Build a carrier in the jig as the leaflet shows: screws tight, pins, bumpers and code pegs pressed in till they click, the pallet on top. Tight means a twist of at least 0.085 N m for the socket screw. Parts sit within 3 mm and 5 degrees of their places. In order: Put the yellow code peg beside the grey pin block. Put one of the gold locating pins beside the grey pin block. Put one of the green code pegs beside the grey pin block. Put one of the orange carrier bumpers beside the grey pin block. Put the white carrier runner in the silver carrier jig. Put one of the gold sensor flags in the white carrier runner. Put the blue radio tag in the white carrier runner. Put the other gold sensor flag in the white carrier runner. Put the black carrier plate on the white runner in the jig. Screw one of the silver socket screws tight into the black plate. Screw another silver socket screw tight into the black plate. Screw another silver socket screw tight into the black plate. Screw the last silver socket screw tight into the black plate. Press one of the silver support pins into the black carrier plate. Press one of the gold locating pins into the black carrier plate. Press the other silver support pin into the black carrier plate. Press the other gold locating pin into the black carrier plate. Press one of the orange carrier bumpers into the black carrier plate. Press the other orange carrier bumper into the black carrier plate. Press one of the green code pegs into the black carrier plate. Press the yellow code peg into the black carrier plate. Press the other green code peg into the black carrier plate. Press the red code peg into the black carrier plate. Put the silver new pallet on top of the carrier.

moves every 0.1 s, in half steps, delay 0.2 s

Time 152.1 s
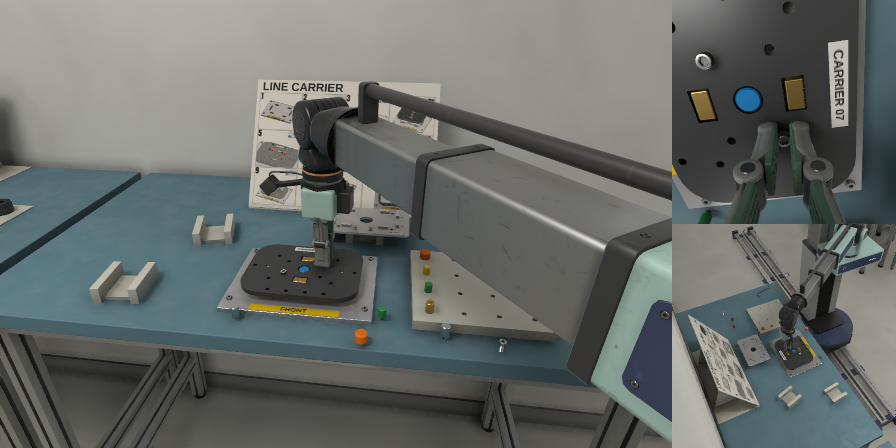C527 R496596407500600500536500593009e507539385

R500500500500646500500
R500500500500646500500
R500500500500644500500
R500500500500644500500
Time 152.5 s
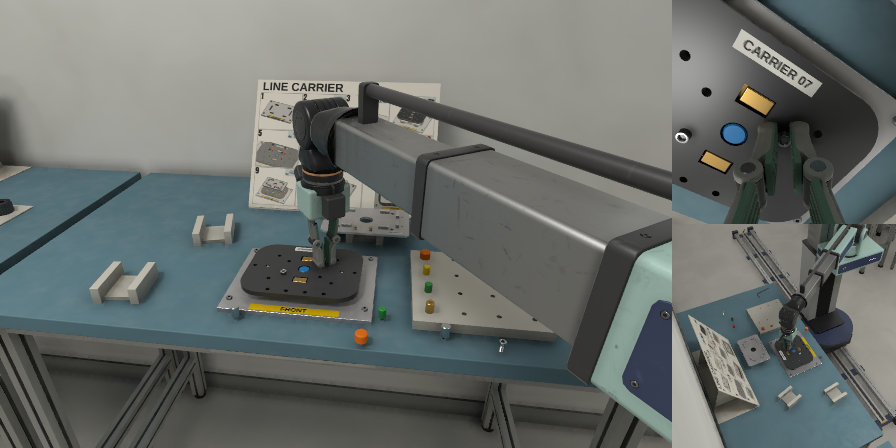C527 R496596407500600500593500536009e507539385

R500500500500644500500
R500500500500646500500
R500500500500646500500
R498500499500646500500
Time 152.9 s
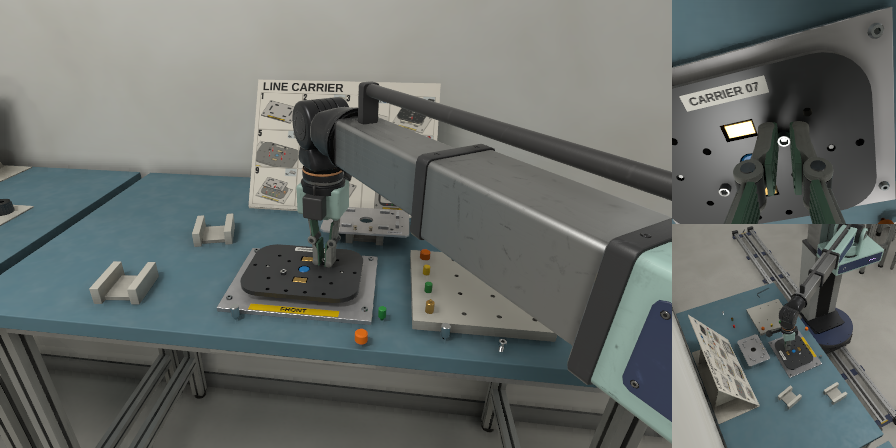C527 R496596407500600500589500455009e507539385

R498500499500646500500
R498500499500644500500
R498500499500644500500
R500500500500644500500
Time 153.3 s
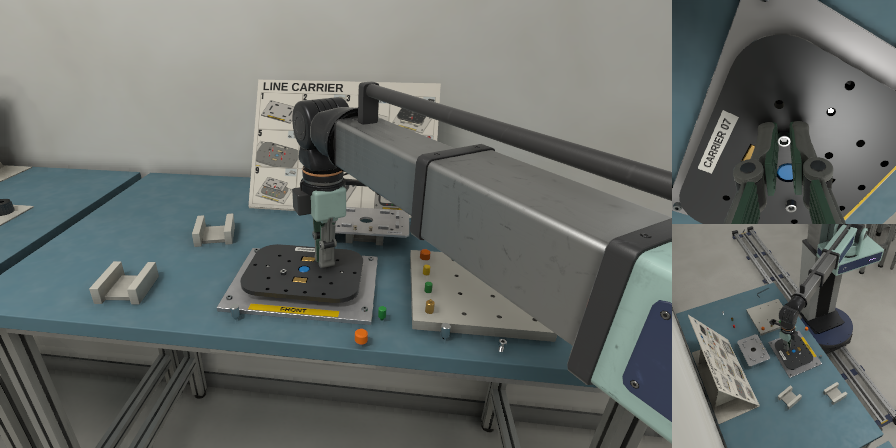C527 R496596407500600500526500404009e507539385

R500500500500646500500
R500500500500638500500
R498500499500600500500
hold
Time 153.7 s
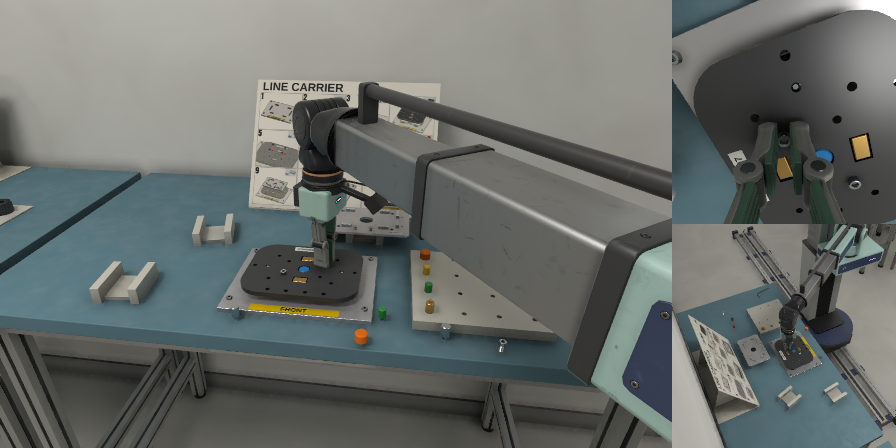C527 R496596407500600500446500416009e507539385

hold
hold
hold
hold
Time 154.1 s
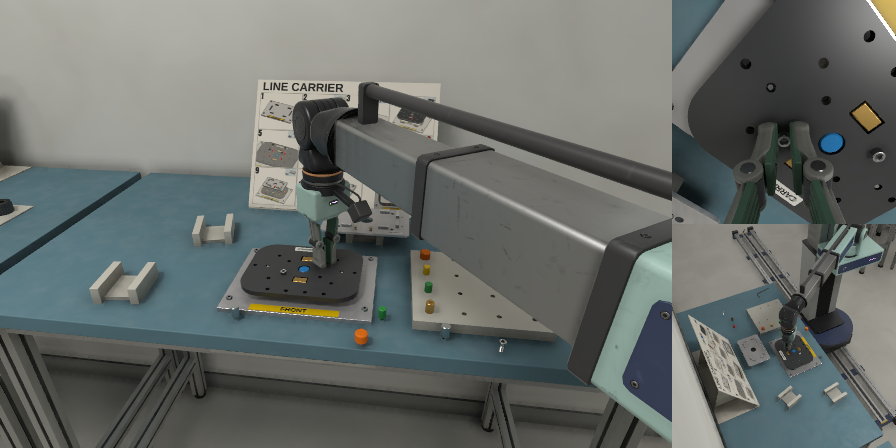C527 R496596407500600500422500438009e507539385

R500500500500498500514
R500500500500488500508
R500498500500450500500
R500498500500406500500
R500500500500374500500
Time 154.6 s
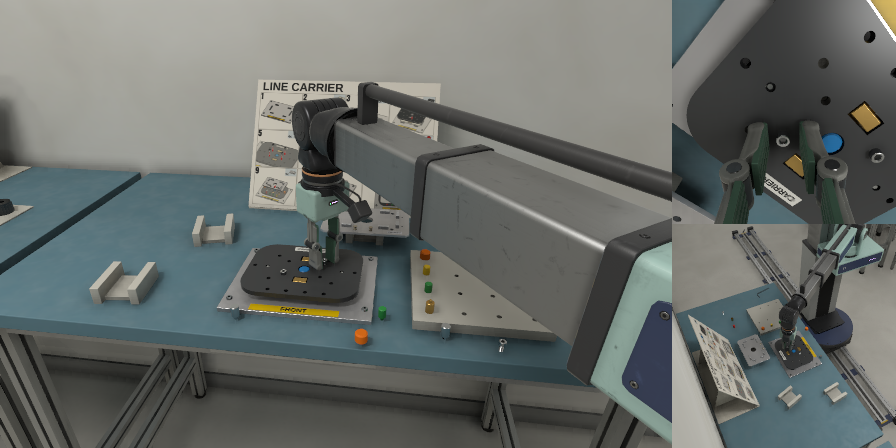C527 R496596407500600500424500435023e507539385

R500500500500360500500
R500500500500356500500
R500500500500356500500
R500500500500356500500
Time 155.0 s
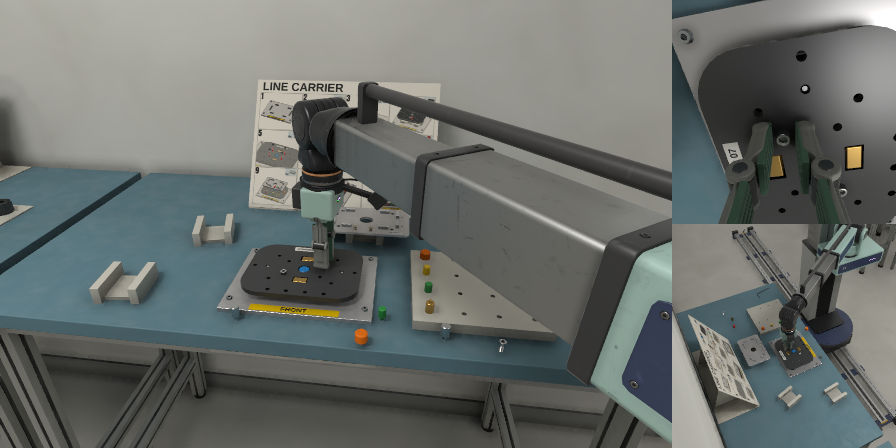C527 R496596407500600500473500404017e507539385

R500500500500356500500
R500500500500354500500
R500500500500354500500
R500500500500354500500
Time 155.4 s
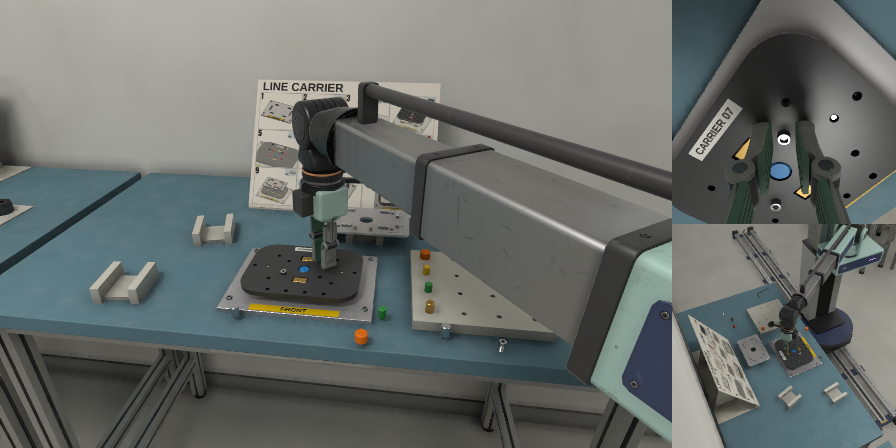C527 R496596407500600500561500421017e507539384

R500500500500356500500
R500500500500356500500
R500500500500356500500
R500500500500354500500
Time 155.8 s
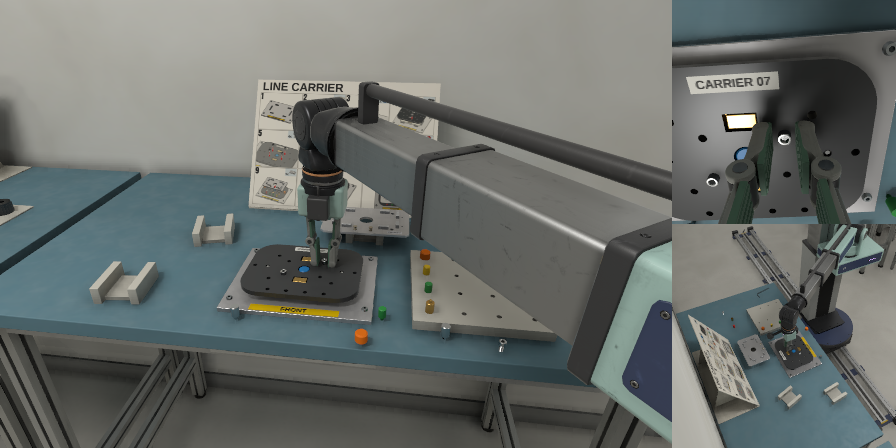C527 R496596407500600500600500493017e507539384

R500500500500354500500
R500500500500354500500
R500500500501354498500
R500500500501356498500
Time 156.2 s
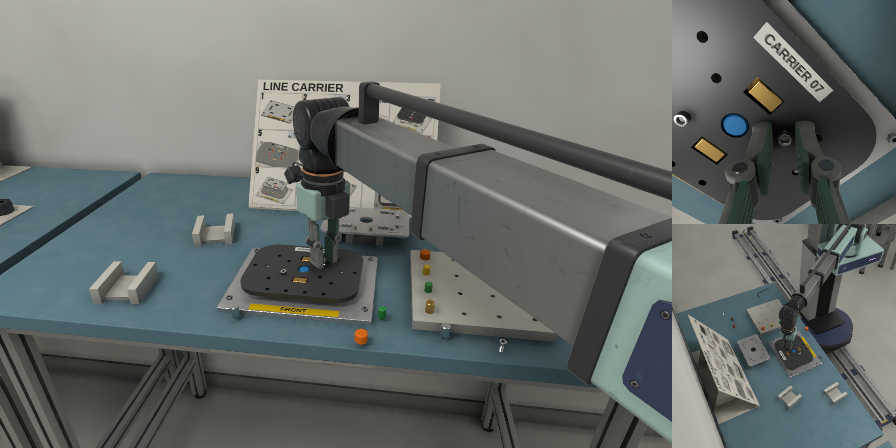C527 R496596407499600500579500561017e507539385

R500500500500356500500
R500500500500356500500
R500500500500354500500
R500500500500354500500
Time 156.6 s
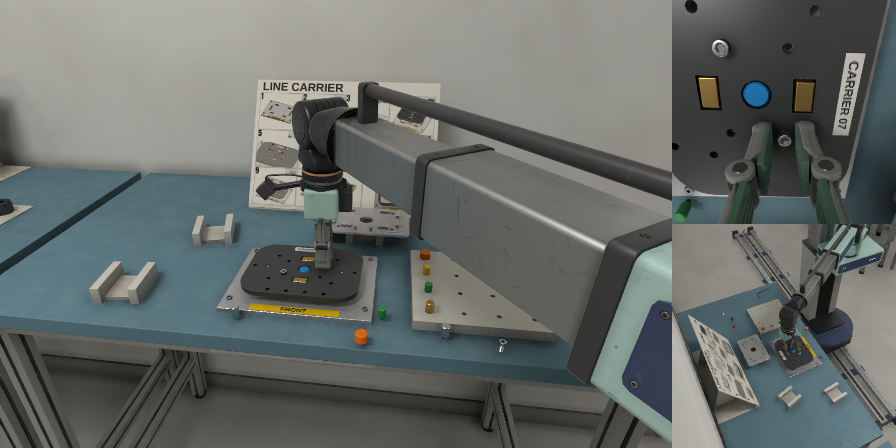C527 R496596407500600500498500600017e507539385

R500500500500354500500
R500500500500356500500
R500500500500356500500
R500500500500354500500
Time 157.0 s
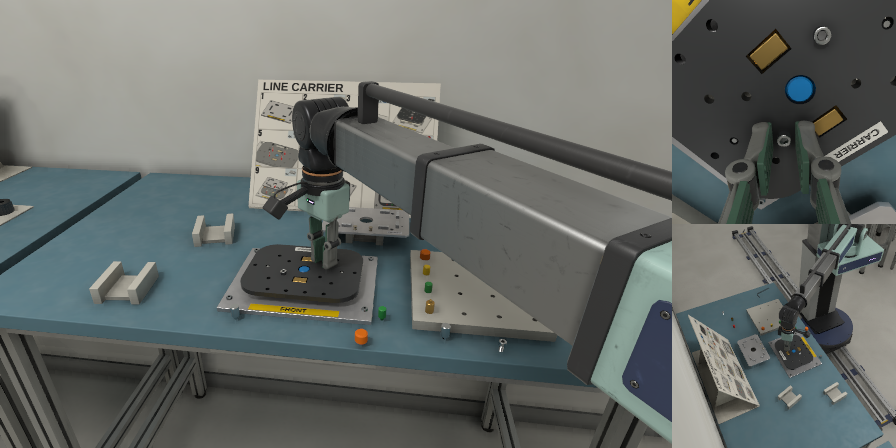C527 R496596407500600500424500565017e507539385

R500500500500362500483
R500500500500402500500
R500500500500458500500
R500500500500530500500
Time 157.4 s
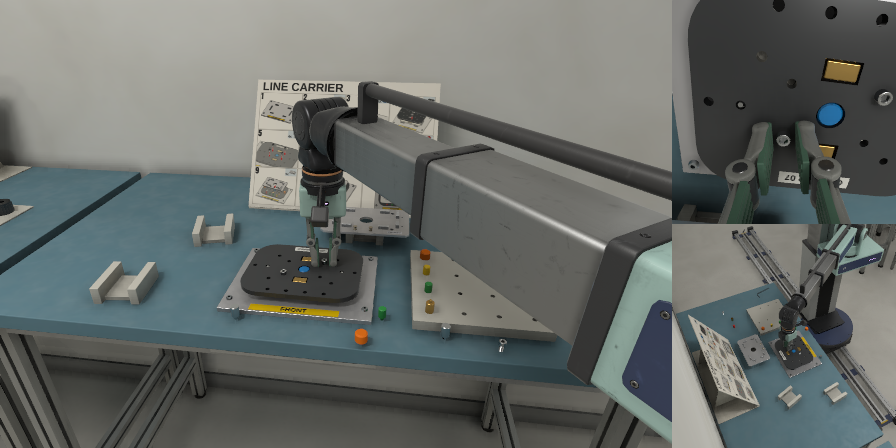C527 R496596407500600500400500498017e507539385

R500500500500588500500
R500500500500626500500
R500500500500640500500
R500500500500644500500
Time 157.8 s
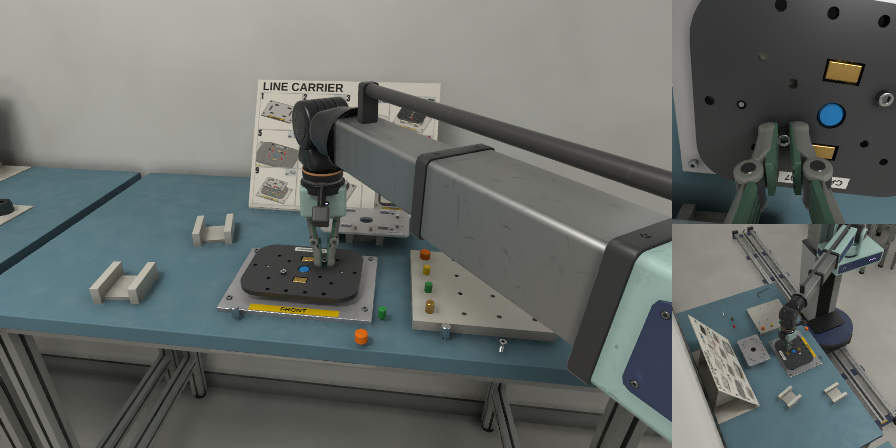C527 R496596407500600500400500507008e507539385

R500500500500646500500
R500500500500646500500
R500500500500646500500
R500500500500644500500
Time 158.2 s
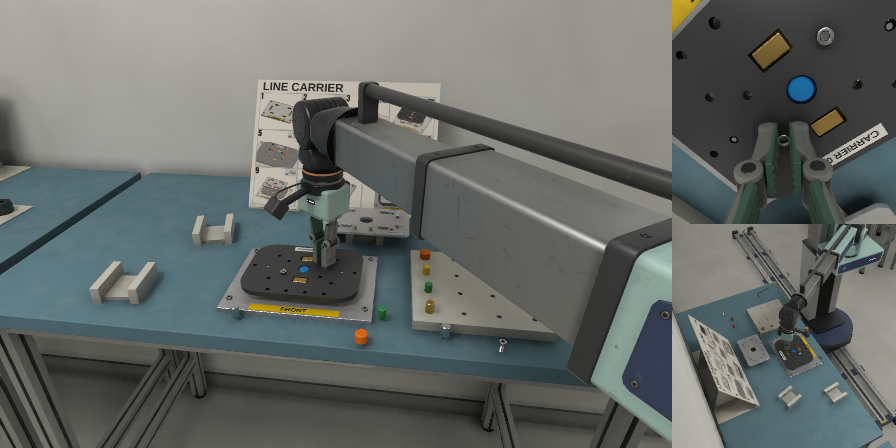C527 R496596407500600500437500578008e507539385

R500500500500644500500
R500500500500644500500
R500500500500646500500
R500500500500646500500
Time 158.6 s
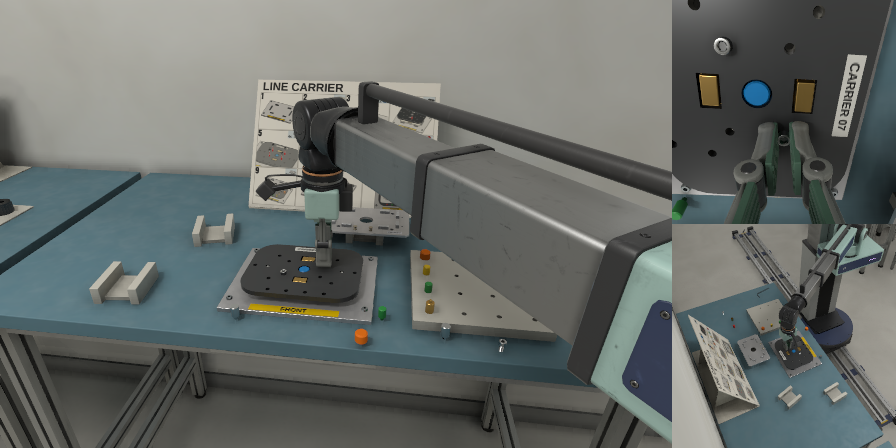C527 R496596407500600500516500599008e507539385

R500500500500646500500
R500500500500646500500
R500500500500644500500
R500500500500644500500
